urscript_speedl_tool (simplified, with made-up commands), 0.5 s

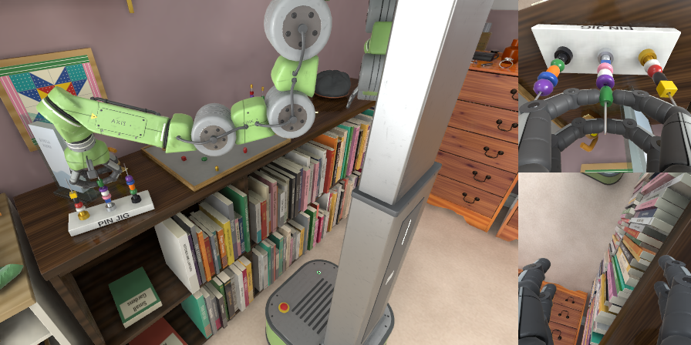R 469 463 1226, 0 100 0, -93 0 37, 126, tips 18 -74 147, 18 74 147, -18 74 147, -18 -74 147. L -453 435 640, -18 93 33, -87 0 -49, 9, tips 18 14 131, 18 -12 130, -18 -7 128, -18 7 128. Base. Camera 549, -2 55 83, 100 3 0

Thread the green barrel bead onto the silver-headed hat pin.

right: speedl(in_tool([0.000, 0.000, 0.000, 0.00, 0.00, 0.00]), a=5)
right: rq_move(0)
right: set_thumb([0.000, 0.000, 0.000])
right: set_index([0.000, 0.000, 0.000])
right: set_middle([0.000, 0.000, 0.000])
right: set_ring([0.000, 0.000, 0.000])
left: speedl(in_tool([0.003, 0.000, 0.006, 0.00, 0.00, 0.00]), a=5)
left: rq_move(219)
left: set_thumb([0.000, 0.019, 0.004])
left: set_index([0.000, -0.024, 0.006])
left: set_middle([0.000, -0.015, 0.002])
left: set_ring([0.000, 0.015, 0.002])
set_base([0.000, 0.000, 0.000])
